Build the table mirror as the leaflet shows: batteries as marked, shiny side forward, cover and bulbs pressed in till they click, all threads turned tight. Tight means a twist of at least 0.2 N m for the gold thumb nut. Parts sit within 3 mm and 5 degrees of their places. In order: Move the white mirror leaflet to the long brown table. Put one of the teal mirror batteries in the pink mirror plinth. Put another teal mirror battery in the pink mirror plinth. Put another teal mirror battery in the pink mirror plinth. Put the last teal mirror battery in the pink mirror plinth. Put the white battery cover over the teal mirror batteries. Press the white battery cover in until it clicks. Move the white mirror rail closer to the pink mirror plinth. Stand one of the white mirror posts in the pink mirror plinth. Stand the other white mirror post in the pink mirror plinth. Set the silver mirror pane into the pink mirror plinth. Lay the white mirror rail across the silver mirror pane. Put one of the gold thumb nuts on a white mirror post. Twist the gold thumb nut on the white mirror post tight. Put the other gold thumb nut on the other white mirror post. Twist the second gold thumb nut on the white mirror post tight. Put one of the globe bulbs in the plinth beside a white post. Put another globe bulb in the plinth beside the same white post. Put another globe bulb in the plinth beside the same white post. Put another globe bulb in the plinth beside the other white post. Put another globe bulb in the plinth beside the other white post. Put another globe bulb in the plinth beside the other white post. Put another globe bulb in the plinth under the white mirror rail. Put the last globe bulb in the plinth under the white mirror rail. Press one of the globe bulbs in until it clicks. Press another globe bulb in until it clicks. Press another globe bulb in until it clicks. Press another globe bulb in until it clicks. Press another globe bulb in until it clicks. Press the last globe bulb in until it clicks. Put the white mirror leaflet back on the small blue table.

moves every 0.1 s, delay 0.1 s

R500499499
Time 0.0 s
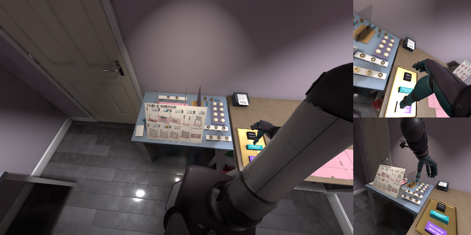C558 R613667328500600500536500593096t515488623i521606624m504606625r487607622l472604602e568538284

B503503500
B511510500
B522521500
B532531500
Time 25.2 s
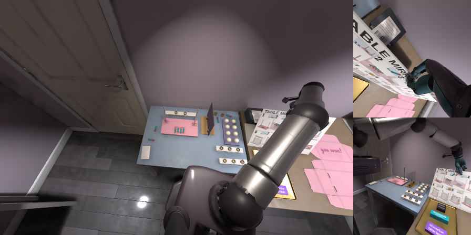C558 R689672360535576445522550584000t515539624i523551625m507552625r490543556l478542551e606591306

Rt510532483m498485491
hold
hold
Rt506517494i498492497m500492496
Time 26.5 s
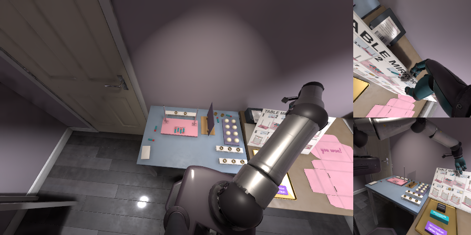C558 R689672360535576445523550584033t515523624i524570625m506571625r490541562l478540556e606591306

R493485509r500500502l500500502
R488476516t500503500i500499500r500500502
R484471519501500500500t501510498i500496499m500496499r500500499l501499500
R478471523505502502500t500503500i500498500m500499500r500500501l501499501
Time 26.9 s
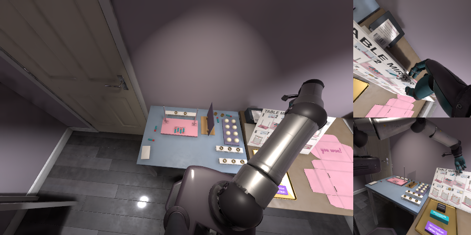C558 R687667364535576446523550584030t515525624i523570625m506570625r490540565l478540559e604589308

R468475527512506505500t501509498i500494499m500495499r500500498l501500499
R455484530519509508500t500496501i500501500m500500501r500500501l500500501
R444495531525511510500
R435505531527510511500
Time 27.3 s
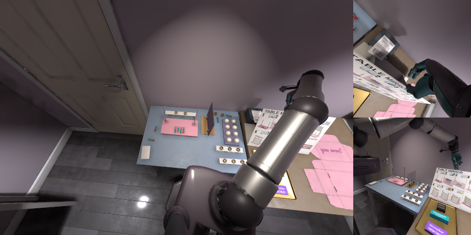C558 R676660373528585455526539589022t516530623i523566625m506567625r490540565l479539559e600579307

R431513529526509511500
R429517529523507510500
R429518528520506509500
R429517529517505508500
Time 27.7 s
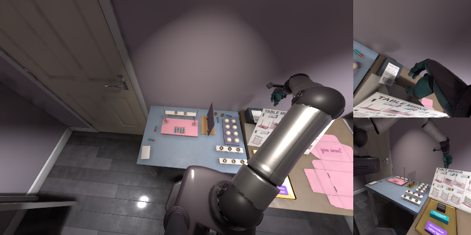C558 R653665385513597479531516594027t515526624i523568625m506568625r490540566l478539560e594568304

R428517530514504507500
R431517529511503507500
R435517528509503506500
R444515525507502505500
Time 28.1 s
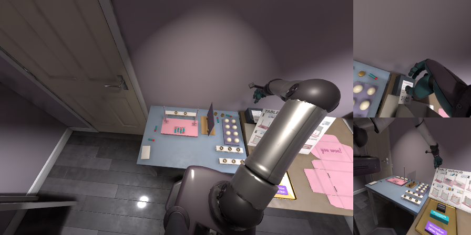C558 R629671395505600494535504594027t515526624i523568625m506568625r490540566l478539560e586566308

R455513520505501504500
R469510513
R484506506
hold
